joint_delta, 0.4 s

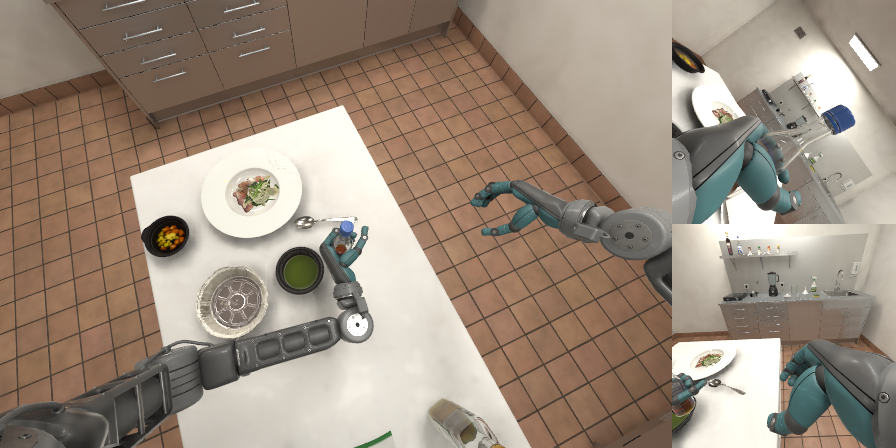R joints 50 74 -65 110 102 -36 13, 499 -234 293, -18 54 -82, 95 30 -1, 49, tips 15 15 124, 21 78 125, 4 79 125, -13 79 122. L joints 6 11 -65 90 98 85 9, 462 27 202, 96 -27 4, -27 -96 1, 1, tips 15 -13 124, 20 -28 97, 6 -29 88, -8 -30 85. Torso joints 603. Base. Head 11 69. Camera 215 11 841, 35 7 -93, 20 -98 0

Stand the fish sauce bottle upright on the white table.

R508504498502503496502499t500500500i500501500 L500502502510503499490499t499497500i500504496m500500497r501502491 T489 B500500500
